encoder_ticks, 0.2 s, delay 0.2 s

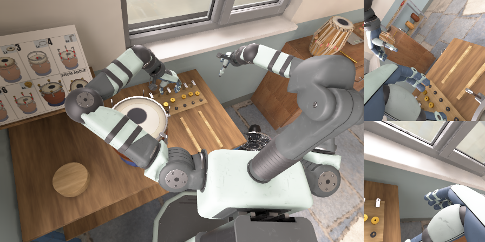R joints 127 2 52 76 50 -7 5, 626 -5 320, 5 23 -97, 98 -22 0, 81, tips 13 -10 103, 17 89 104, 3 90 105, -11 90 102. L joints 142 61 49 109 50 -37 -99, 447 239 326, -2 0 -100, -37 93 1, 47, tips 13 -9 105, 20 -69 105, 5 -69 105, -8 -34 56. Torso joints 715. Base. Camera -144 272 1012, 54 -11 -83, 1 -99 13
3488,2074,2645,2911,2613,1970,2109,81,13,-10,103,17,89,104,3,90,105,-11,90,102,3667,2745,2610,3283,2620,1626,927,47,13,-9,105,20,-69,105,5,-69,105,-8,-34,56,715,0,0,2048

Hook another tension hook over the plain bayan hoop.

3488,2074,2645,2911,2613,1970,2109,81,13,-10,103,17,89,104,3,90,105,-11,90,102,3562,2655,2624,3209,2541,1848,1200,47,13,-9,105,20,-69,105,6,-69,105,-8,-34,56,715,0,0,2048
